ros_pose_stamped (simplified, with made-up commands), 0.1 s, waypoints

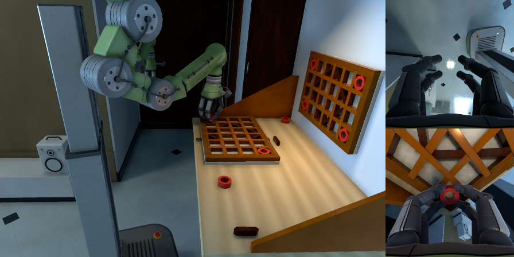R 380 -21 43, -3 4 -100, -87 -49 1, 13, tips 19 -15 146, 18 15 146, -18 15 146, -18 -15 146. L 204 481 57, 1 0 -100, -18 -98 0, 30, tips 18 23 147, 18 -23 147, -18 -23 147, -18 23 147. Base. Camera 20 -927 445, 27 86 -43, 96 -29 1
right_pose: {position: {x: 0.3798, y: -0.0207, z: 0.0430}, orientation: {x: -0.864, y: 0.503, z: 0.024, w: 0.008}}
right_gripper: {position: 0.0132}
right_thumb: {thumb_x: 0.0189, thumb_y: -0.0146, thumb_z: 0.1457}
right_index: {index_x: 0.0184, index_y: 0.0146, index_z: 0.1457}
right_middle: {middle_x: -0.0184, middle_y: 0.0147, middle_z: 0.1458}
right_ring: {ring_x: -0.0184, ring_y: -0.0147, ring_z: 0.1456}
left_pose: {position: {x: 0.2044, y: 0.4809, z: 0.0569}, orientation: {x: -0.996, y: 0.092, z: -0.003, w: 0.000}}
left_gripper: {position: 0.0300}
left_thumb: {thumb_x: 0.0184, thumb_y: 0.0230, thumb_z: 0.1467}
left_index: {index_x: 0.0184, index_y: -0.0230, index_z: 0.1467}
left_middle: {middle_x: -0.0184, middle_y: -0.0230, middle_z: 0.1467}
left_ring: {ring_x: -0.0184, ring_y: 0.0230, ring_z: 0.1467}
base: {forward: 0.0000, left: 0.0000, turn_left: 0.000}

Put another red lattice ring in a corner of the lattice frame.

right_pose: {position: {x: 0.3803, y: -0.0210, z: 0.0429}, orientation: {x: -0.864, y: 0.503, z: 0.027, w: 0.009}}
right_gripper: {position: 0.0003}
right_thumb: {thumb_x: 0.0189, thumb_y: -0.0136, thumb_z: 0.1457}
right_index: {index_x: 0.0184, index_y: 0.0137, index_z: 0.1458}
right_middle: {middle_x: -0.0184, middle_y: 0.0137, middle_z: 0.1458}
right_ring: {ring_x: -0.0184, ring_y: -0.0137, ring_z: 0.1456}
left_pose: {position: {x: 0.2046, y: 0.4808, z: 0.0569}, orientation: {x: -0.996, y: 0.090, z: -0.002, w: 0.000}}
left_gripper: {position: 0.0292}
left_thumb: {thumb_x: 0.0184, thumb_y: 0.0227, thumb_z: 0.1469}
left_index: {index_x: 0.0184, index_y: -0.0226, index_z: 0.1469}
left_middle: {middle_x: -0.0184, middle_y: -0.0226, middle_z: 0.1469}
left_ring: {ring_x: -0.0184, ring_y: 0.0226, ring_z: 0.1469}
base: {forward: 0.0002, left: 0.0003, turn_left: 0.000}
